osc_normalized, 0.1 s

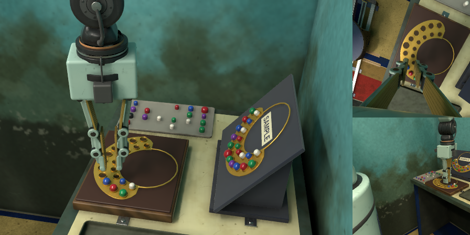R 712 190 81, 0 1 -100, 97 24 0, 19. Camera 933 -467 639, -11 83 -55, 99 15 3

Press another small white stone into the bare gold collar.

[0.048, 0.134, 0.004, 0.005, -0.001, -0.028, 0.78]
